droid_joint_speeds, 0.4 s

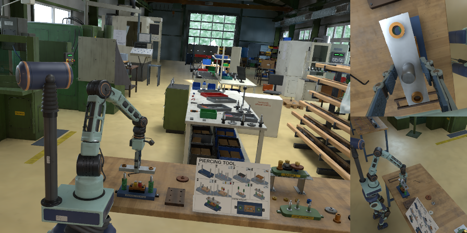R joints -8 15 -39 119 13 49 53, 387 -175 172, 1 0 -100, -100 2 -1, 55. Torso joints 399. Base. Camera -1326 -420 906, 97 3 -23, 5 -100 8

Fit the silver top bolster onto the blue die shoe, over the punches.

[0.05, 0.01, -0.01, 0.04, 0.03, -0.05, -0.06, 0.67, 0.000, 0.000, 0.000, 0.000]
